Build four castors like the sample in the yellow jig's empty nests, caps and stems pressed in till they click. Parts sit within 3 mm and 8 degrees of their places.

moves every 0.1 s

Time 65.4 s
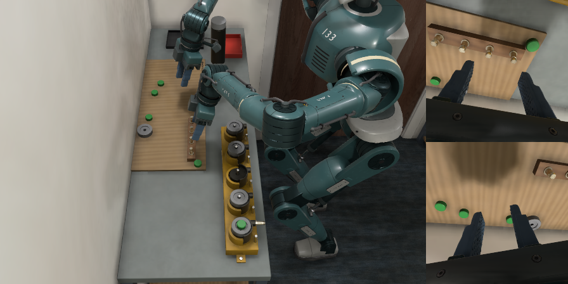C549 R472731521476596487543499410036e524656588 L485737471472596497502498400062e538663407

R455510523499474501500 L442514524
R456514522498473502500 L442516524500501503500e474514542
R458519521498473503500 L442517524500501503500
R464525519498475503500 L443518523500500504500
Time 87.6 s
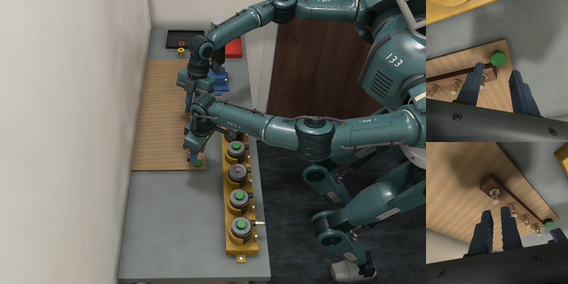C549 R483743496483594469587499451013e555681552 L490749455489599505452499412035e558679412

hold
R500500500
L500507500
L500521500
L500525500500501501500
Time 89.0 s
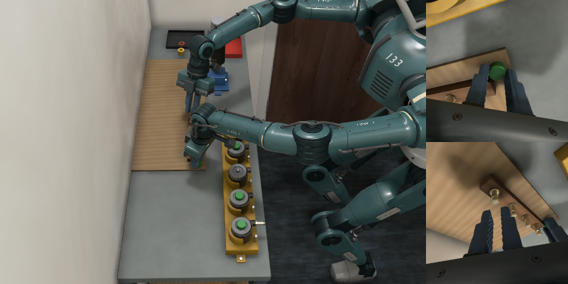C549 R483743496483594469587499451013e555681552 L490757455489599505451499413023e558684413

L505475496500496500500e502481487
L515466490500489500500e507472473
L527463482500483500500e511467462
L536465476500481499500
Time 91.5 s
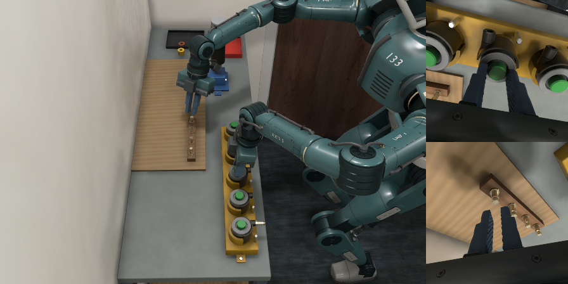C549 R483743496483594469587499451013e555681552 L519741435486599498502499400031e574666380

L500501500
hold
L500497500500500499500
L500492500500500496500
L499490500500500493500
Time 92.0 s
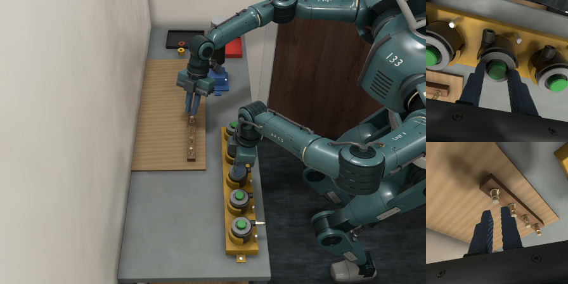C549 R483743496483594469587499451013e555681552 L519740435488599498502499400032e573666381

L500494500500500489500
L500499500500500489500
hold
L500500500
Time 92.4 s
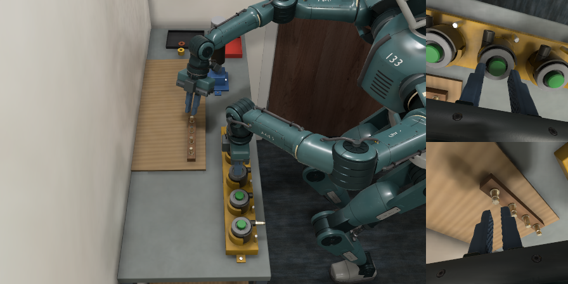C549 R483743496483594469587499451013e555681552 L519738435501600498502498400032e571666384

hold
L500500500500500500481
L500500500
hold
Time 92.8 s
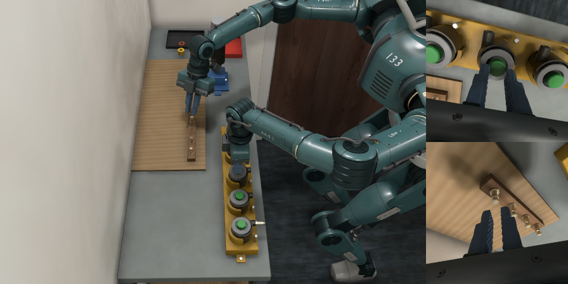C549 R483743496483594469587499451013e555681552 L519738435501600498502498400018e571666384

hold
L500503500
L500508500
L500512500
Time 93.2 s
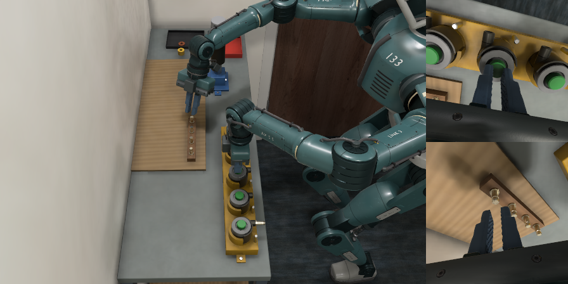C549 R483743496483594469587499451013e555681552 L519739435501600499502499400013e571667384

L500513500e499503501
L500517500e499504501
L500519499e498505502
L500520499e498509501
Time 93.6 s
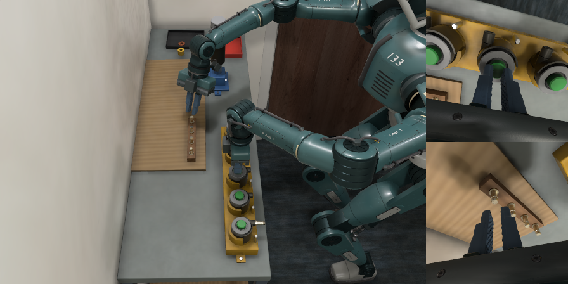C549 R483742496483594469587500451013e555681552 L519739435500600498502498400013e570667385

L500521499e499508500
hold
hold
hold
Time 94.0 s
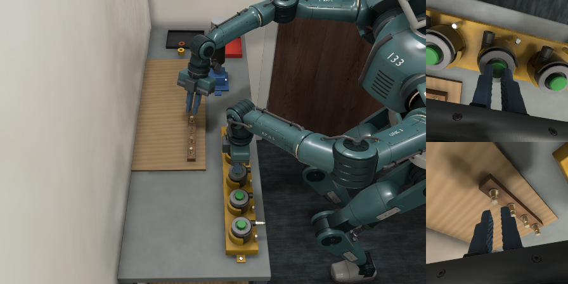C549 R483742496483594469587500451013e555681552 L519739435500600498502498400013e570667385

R498498495500499500510 L501504499
R498495489 L499488501501502499500
R499491482 L490474508503512501500
R501489478 L480466517504522504510
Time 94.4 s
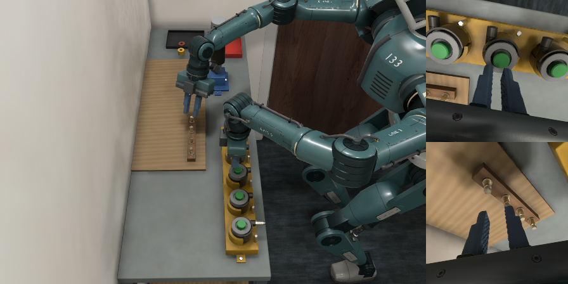C549 R483740491483594469587500451023e555681550 L516733437500600501491501400013e570665385

R501497480 L467477527504529505500
R500506484 L456491535504533506500e479503539
R500510490 L452505539504535506500
R500509495 L454513538504534507500
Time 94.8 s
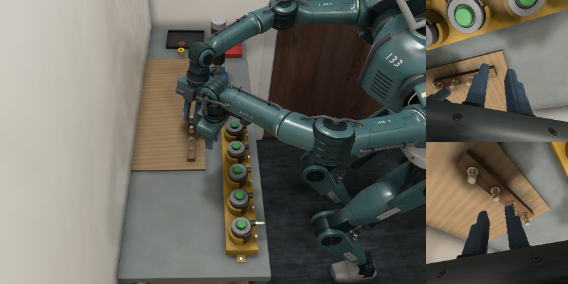C549 R483741485483594469587500451023e554681544 L499730452496600509446505416023e563667399

R500506499 L457523535503533508500
R500503500 L462530530503531509500
L474531520502525508500
L486527510501518506500
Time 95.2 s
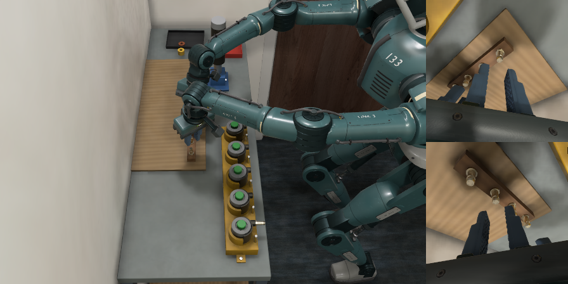C549 R483743485483594469587500451023e554682543 L486741462491598515417501444023e557678418

L494515503500509504500
L498506501
hold
hold
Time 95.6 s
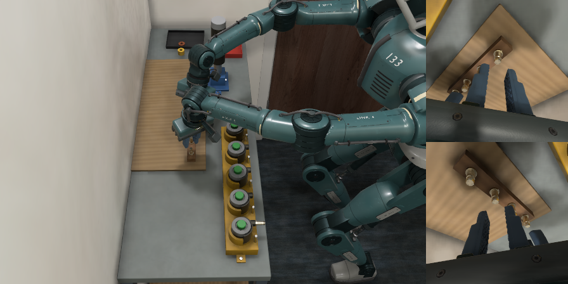C549 R483743485483594469587500451023e554682543 L485744463489598516414499449023e557681420

R500515500501501499500 L500517500500500499500
R500528500 L500531499
R500526500 L500528500500500499500
R499513500500500500477 L499513499500499500477
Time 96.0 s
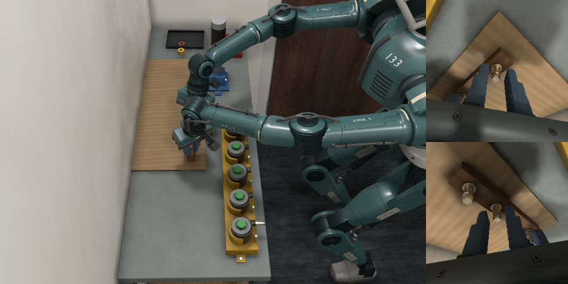C549 R483751485484594470587499451022e555687541 L485753463491598516414500449023e557686422

hold
hold
hold
hold
hold
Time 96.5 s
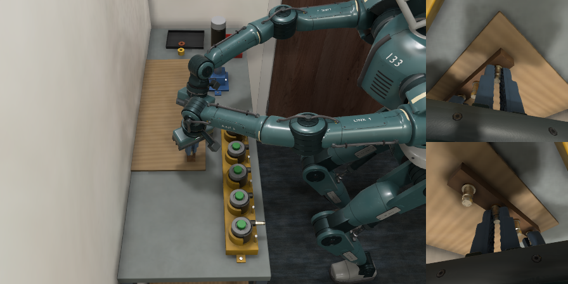C549 R483752485484594470587499451009e555688540 L485753463491598516414500448009e557687422

R500498500 L500498500
R500487500 L500487500
R501476500501499501500 L500475500499502501500e499483495
R506474498503493507500e499478517 L504469497497509507500e500475476
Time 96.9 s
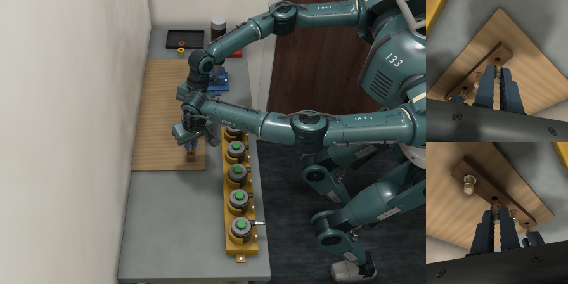C549 R483745484483594471588501452009e554685542 L485746463489598515413498450009e557683421

R512478496506486513500 L508471493496516513500e505474459
R517482494507482515500 L511473491495519515500e509476456
R521483492509480516500 L516475488493521517500e513475456
R526484491511478519500 L524478483490524520500
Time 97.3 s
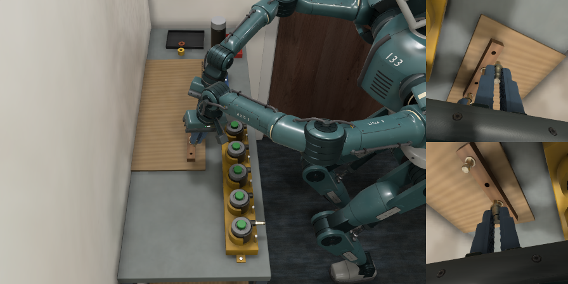C549 R491737482468592475594527478009e555675551 L490736458470595512406473478009e560673404

R530484488514476521500 L531481477487526521500
R536484485518473523500 L537485472483529523500
R541486483522471525500 L541490469479531525500
R544488482525471526500e505467482 L543495467476530526500
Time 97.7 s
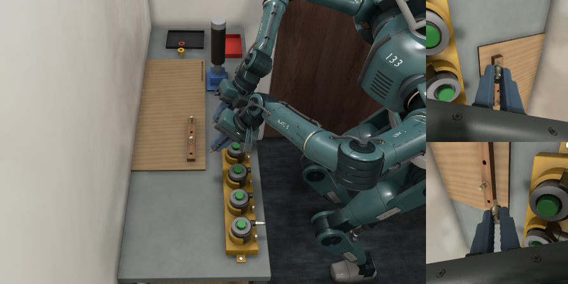C549 R506731476445582482578557525009e557663554 L505730445443582507422443527009e573664382

R545491482527472525500e505469470 L544499467473529525500
R544496483530474524500e505474458 L543505467470526525500
R543502483531476523500e506481447 L542509467468524525500e535523466
R541509483532478522500 L540513468467521524500e536542467
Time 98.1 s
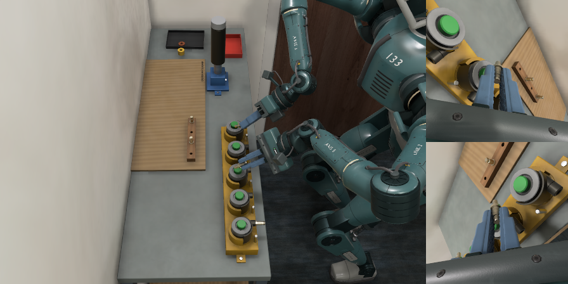C549 R525730469424564490538556573009e560651538 L523732432419559503463445575009e588668366

R537516485533481521500e505510441 L537516469467518523500e540549470
R530526488534483521500e499537448 L533522471465515523500e538549478
R524534491534485520500e497556457 L529528474464512522500e530543487
R515535494531488517500e500556467 L520531482468509519500e516537497
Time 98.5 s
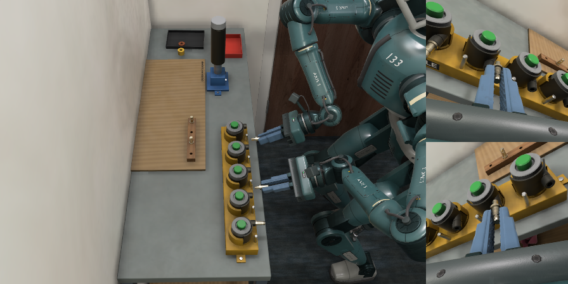C549 R537742464410543496505520598009e560663516 L537742420405532498492483598009e603687356

R507530496526491513500e502547477 L511529491474507516500e504532503
R500518499515495508500e501530490 L502519498485504510500e498522505
R496507500506498503500e499516501 L496507500
R495501501
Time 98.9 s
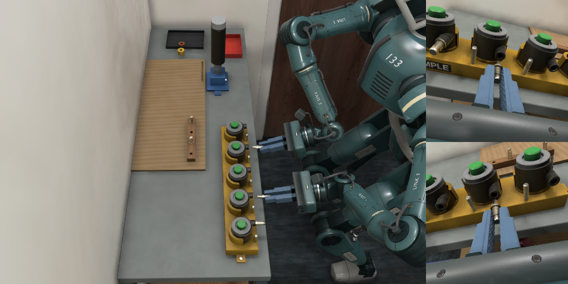C549 R537748463406534498498500600009e561677510 L538748419402520498498500600009e603697358

R498500500
hold
hold
R497499500500501501500e499504502 L497499501
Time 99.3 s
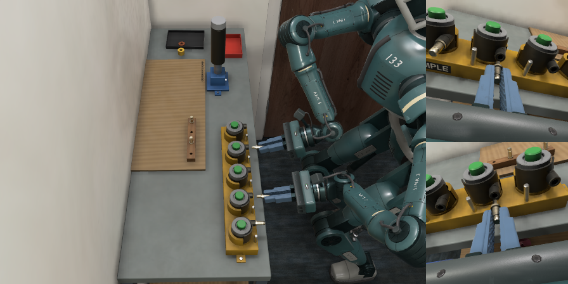C549 R536748463406534498498501600009e560677511 L538748419402521498498500600009e604697357

R494499500e498504504 L494499502500501500500
R495499501e498504505 L494499502
R498500501499500500500 L495500501
R498501500 L495500500
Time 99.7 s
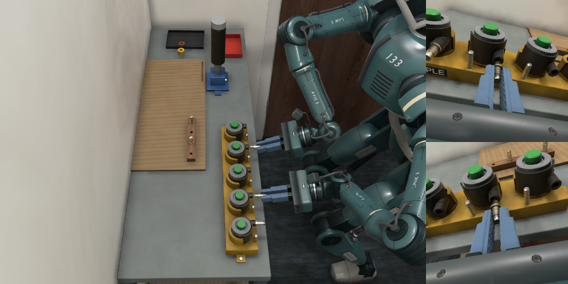C549 R535748463406534499499501600009e560679513 L535748419402521499499500600009e602696358

R495500499e498504504 L494499500
R493500500e497507509 L494500500
R493500500e497506508 L494500500
Re499503503
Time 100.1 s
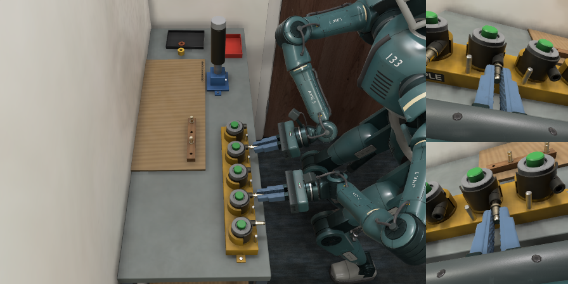C549 R532748463406534499499501600009e559681515 L533748420402520499499500600009e601696358

hold
R499499500
hold
R499500500 L499500500
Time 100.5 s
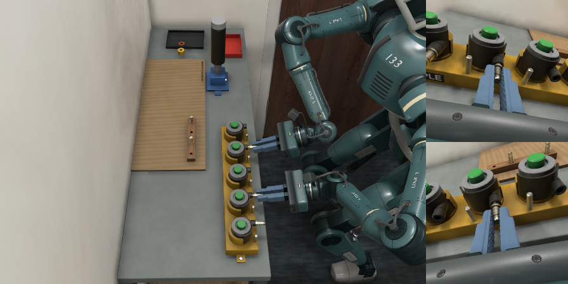C549 R532748463406534499499501600009e559681516 L533748419402520499499500600009e602696358

R495501500e499505504 L495500499
R490501500e498507507 L490500500
R486502500e497506510 L488501500
R484502500e498508508 L485502500
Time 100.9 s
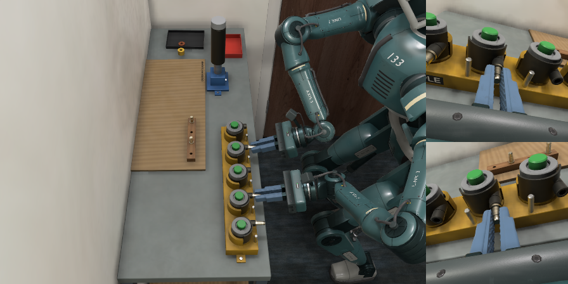C549 R530748463406534499499501600009e558683518 L531748419402521498498500600009e601696359

R480503500e498507508 L481502499
R479503500e498505508 L480502499
R481503500e499505505 L481502499
R482503500e499504505 L482502499
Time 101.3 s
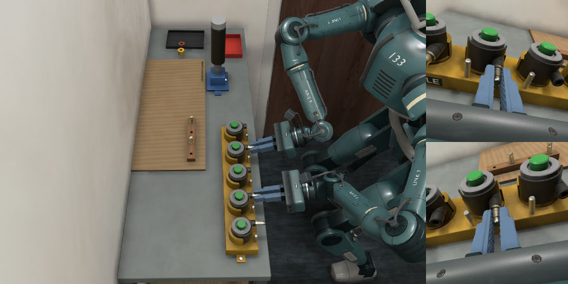C549 R529748463406534499499501600009e558685520 L530748419402521498498500600009e600696359

R489501500e499505505 L490501499
R497500500e500505502 L498500500
R499499500e500502501 L500500500
hold
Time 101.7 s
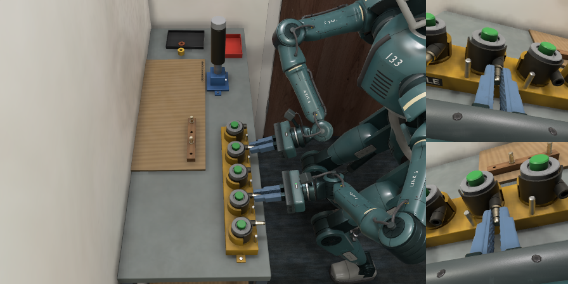C549 R529748463406534499499501600009e557687521 L531748419402521499499500600009e600695359

R498499501
hold
R498500501500501501510 L498500500500500500510
R498500500500501501509 L499500500500500500509
hold
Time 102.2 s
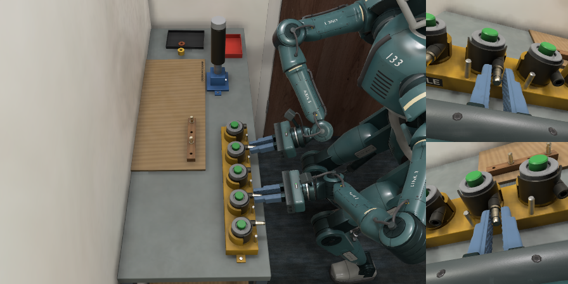C549 R529748463406534499500501600018e557687521 L530748419402521499499500600018e600695359

hold
R501498500 L501499501
R506488500 L505488501
R510475501499500499500 L509475501502500499500
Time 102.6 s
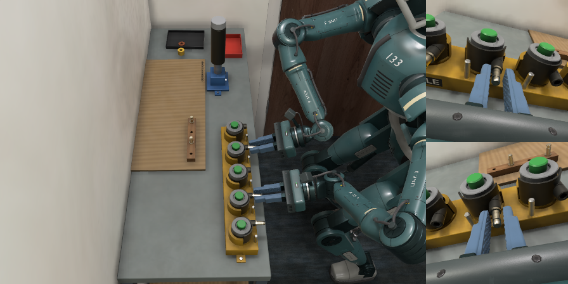C549 R530746463406534499500501600018e557686521 L531746419402521499499500600018e601695358

R506464502487504493500 L501468508514497493500
R497460505472509485505 L487468519529494485505
R484464511464514481500 L474475531538491480500
R475471517463516480500 L469483538540489477500e465485517
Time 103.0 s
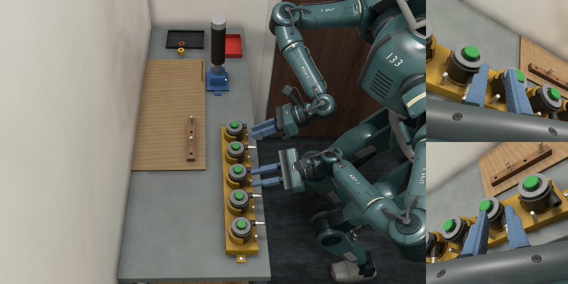C549 R529731465413549496514532594023e554681536 L527734426407538501488467594023e600689358

R467483522463519478500 L464490541541484475500e456487525
R459494527462523475500 L461494545542480472500e453490533
R455505530462528473500 L460499547542476470500
R454512531463531471500 L460501548540473468500
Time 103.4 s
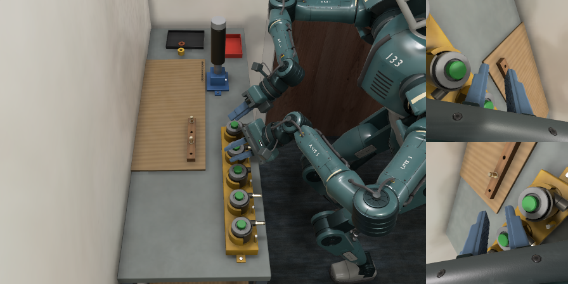C549 R513727476433573488557562554023e556687558 L510731444426567509446434552023e581685371

R456518529467533471500 L461505547536470467500
R457520528470534470500 L462509545532468467500
R462520525475532472500 L465513541527469469500
R469519522481528475500 L470516533520473473500
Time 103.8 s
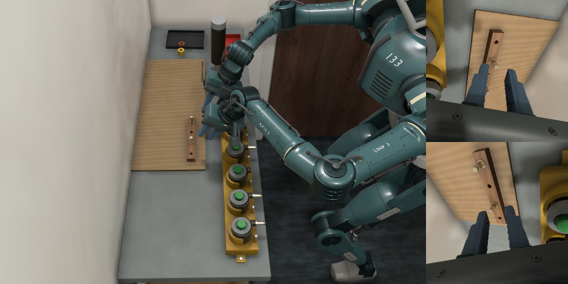C549 R495735488460589478592539492023e559696562 L494734463456588520410457491023e565688393

R474517518486525477500 L474517528516475475500
R475516516489523479500 L479519523513477477500
R478514514491521482500 L485524516510480480500
R485510511494515487500 L491521508506485485500
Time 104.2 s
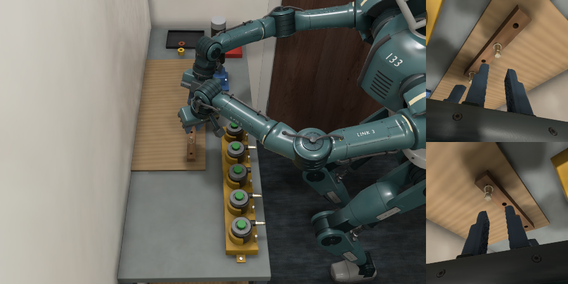C549 R485742495481594471590505456023e557697553 L485741474479594527411493455023e558691415

R493505506498507494500 L496511502
L499503499500498499500
L500501498
hold
